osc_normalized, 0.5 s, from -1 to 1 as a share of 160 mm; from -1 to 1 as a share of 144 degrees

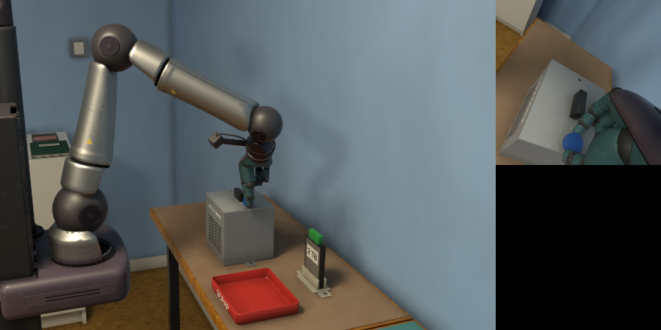R 446 -4 1003, 1 -1 -100, 20 98 -1, 10, tips 15 30 124, 15 65 125, 6 45 62, -10 42 56, -22 42 51. Camera -39 -1246 1493, 35 89 -29, 93 -36 1

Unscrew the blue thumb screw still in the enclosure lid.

[0.001, 0.006, 0.010, 0.000, 0.000, 0.165, 1.00, 0.000, -0.073, 0.019, -0.012, 0.068, 0.016, 0.000, 0.000, 0.000, 0.000, 0.000, 0.000, 0.000, 0.000, 0.000]
